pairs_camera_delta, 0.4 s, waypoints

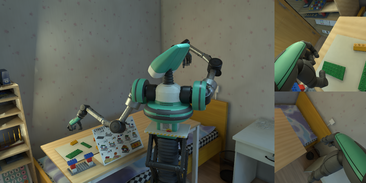R 414 -226 1922, 5 96 27, 36 -27 90, 96, tips 15 -12 123, 21 106 124, 4 106 125, -13 107 122, -28 104 102. L -500 322 1787, 6 96 28, 99 -10 13, 23, tips 16 -20 106, 17 -73 108, 6 -44 74, -10 -40 66, -21 -39 60. Base. Camera 971, -4 -96 -27

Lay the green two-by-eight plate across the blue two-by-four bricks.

R: position x=+0 y=+0 z=+0 rotation rx=+0.1 ry=+0.0 rz=+0.0 | L: position x=+2 y=+26 z=+87 rotation rx=-1.2 ry=-18.2 rz=-5.0 grip=+1 thumb thumb_x=+0 thumb_y=+1 thumb_z=+0 index index_x=+0 index_y=-1 index_z=+0 middle middle_x=+0 middle_y=+0 middle_z=+0 ring ring_x=+0 ring_y=+0 ring_z=+0 little little_x=+0 little_y=-1 little_z=+0 | base forward=+0 left=+0 turn_left=+0.0
